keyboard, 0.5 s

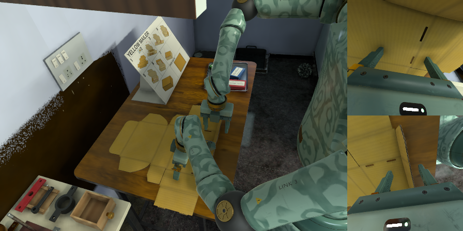R 81 673 598, -1 100 0, 95 1 -32, 68. L -63 713 476, -20 98 7, -32 0 -95, 110. Base. Camera 730, -9 70 71, 99 13 0

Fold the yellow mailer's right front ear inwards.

R> d12 f30 w62 x13
